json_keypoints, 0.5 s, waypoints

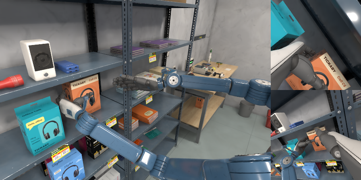R 641 561 1359, -45 74 -49, 79 59 16, 42, tips 79 147 105, 38 204 137, 6 217 145, -25 205 138, -57 175 121. L 734 848 1337, 99 -9 4, -9 -100 -1, 136, tips 21 16 175, 30 -146 178, 6 -149 178, -18 -150 173, -39 -144 148. Camera -165 589 1776, 90 -9 -42, -9 -100 1
{"right": {"points": [695.8, 471.9, 1418.2, 616.9, 542.5, 1353.8, 665.7, 579.1, 1363.9], "thumb": [79.1, 147.4, 105.5], "index": [37.9, 203.7, 137.4], "middle": [6.2, 217.3, 144.9], "ring": [-25.5, 205.2, 138.3], "little": [-56.9, 174.5, 121.0]}, "left": {"points": [614.8, 859.0, 1332.4, 727.0, 770.1, 1336.3, 741.5, 925.7, 1337.5], "thumb": [21.3, 15.9, 175.1], "index": [29.8, -145.5, 177.9], "middle": [5.7, -149.2, 178.2], "ring": [-17.8, -150.2, 173.0], "little": [-38.7, -143.9, 147.5]}}

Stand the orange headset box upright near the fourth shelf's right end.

{"right": {"points": [696.0, 473.2, 1417.5, 617.3, 544.0, 1353.2, 665.8, 580.4, 1363.2], "thumb": [78.7, 147.2, 105.4], "index": [38.0, 203.9, 137.5], "middle": [6.6, 217.1, 145.2], "ring": [-25.4, 204.9, 139.0], "little": [-57.0, 174.5, 121.0]}, "left": {"points": [660.1, 917.8, 1332.8, 761.2, 816.5, 1335.7, 793.7, 969.4, 1336.6], "thumb": [21.4, 16.1, 175.7], "index": [29.9, -148.6, 176.8], "middle": [5.7, -149.4, 178.1], "little": [-39.5, -147.0, 145.7]}}
